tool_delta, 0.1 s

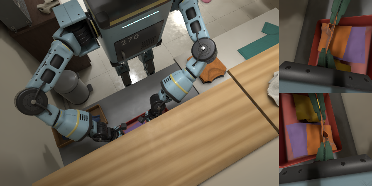R -92 944 98, 66 74 -15, 40 -51 -76, 3. L 2 948 137, -19 77 -61, -40 51 77, 3. Base. Camera 1045, -5 93 37, 100 6 0

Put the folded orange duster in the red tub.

R497487505504500502501 L497512506497501498501 B500500500
